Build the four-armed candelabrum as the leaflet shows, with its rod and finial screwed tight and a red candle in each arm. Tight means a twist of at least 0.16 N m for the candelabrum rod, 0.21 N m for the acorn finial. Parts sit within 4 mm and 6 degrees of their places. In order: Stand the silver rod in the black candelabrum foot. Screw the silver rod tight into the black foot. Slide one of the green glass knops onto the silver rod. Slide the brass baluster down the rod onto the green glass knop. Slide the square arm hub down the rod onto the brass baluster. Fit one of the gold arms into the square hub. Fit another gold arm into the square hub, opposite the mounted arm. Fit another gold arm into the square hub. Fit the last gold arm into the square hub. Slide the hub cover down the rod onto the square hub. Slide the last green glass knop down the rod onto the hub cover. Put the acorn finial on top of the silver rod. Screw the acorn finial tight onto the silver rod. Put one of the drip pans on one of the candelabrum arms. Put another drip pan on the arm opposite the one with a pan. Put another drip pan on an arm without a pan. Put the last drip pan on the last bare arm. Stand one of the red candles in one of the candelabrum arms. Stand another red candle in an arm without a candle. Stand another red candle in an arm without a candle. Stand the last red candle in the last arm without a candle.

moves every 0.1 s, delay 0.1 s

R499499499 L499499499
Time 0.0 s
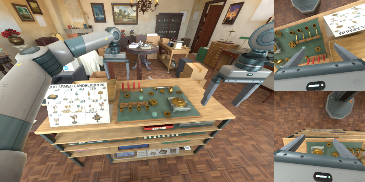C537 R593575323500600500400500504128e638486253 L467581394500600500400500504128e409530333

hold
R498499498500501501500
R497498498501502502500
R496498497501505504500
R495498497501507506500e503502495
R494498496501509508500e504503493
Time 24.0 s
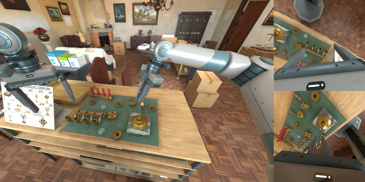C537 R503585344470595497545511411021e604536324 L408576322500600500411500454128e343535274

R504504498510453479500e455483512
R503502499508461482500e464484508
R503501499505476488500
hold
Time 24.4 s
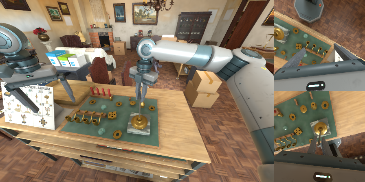C537 R504587343495600498585503448021e590531328 L408576322500600500411500454128e344535274

hold
hold
hold
R500499499500500500479
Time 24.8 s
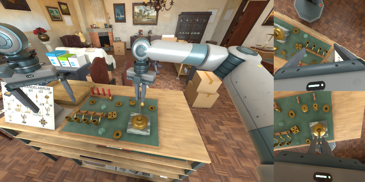C537 R505587344501600500590499456021e588529329 L409576322500600500411500454128e344535274

hold
hold
hold
R501499498500503500500
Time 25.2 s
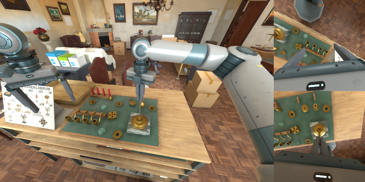C537 R505587344500600500590500456008e588529329 L408576322500600500411500454128e344535274

R501499498500522500500
R501499498500544500500
R501499498500560500500
R501499498500567500500e499485496
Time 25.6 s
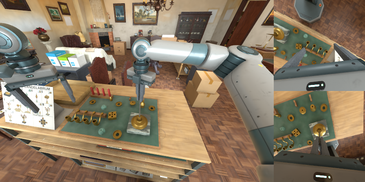C537 R504587344500600500579500439008e588528329 L408576322500600500411500454128e344535274

R501499498500569500500
R501499498500570500500
R501499498500570500500e498483495
R501499498500570500500
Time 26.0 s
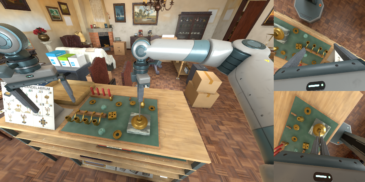C537 R504587344500600500513500401008e588523327 L408576322500600500411500454128e344535274

R501500498500570500500
R501500498500570500500e496480493
R501500498500570500500
R501500498500570500500
